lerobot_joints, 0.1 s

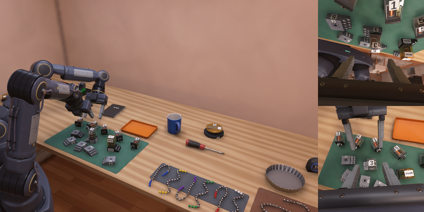R joints -45 25 -5 107 -25 28 16, 442 80 181, 44 37 -82, 65 -76 0, 49. L joints -1 51 -3 58 13 104 44, 499 142 130, -54 -46 -71, 65 -76 0, 74. Torso joints 417. Base. Camera 13 -1081 845, 54 71 -46, 80 -61 0
{"right_j1.pos": -45.3, "right_j2.pos": 24.7, "right_j3.pos": -5.1, "right_j4.pos": 106.9, "right_j5.pos": -25.3, "right_j6.pos": 27.9, "right_j7.pos": 16.1, "right_grip.pos": 45, "left_j1.pos": -0.8, "left_j2.pos": 50.7, "left_j3.pos": -2.7, "left_j4.pos": 58.4, "left_j5.pos": 12.6, "left_j6.pos": 104.0, "left_j7.pos": 44.4, "left_grip.pos": 68, "t1.pos": 416.6, "forward.pos": 0.0, "left.pos": 0.0, "turn_left.pos": 0.0}

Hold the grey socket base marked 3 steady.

{"done": true}
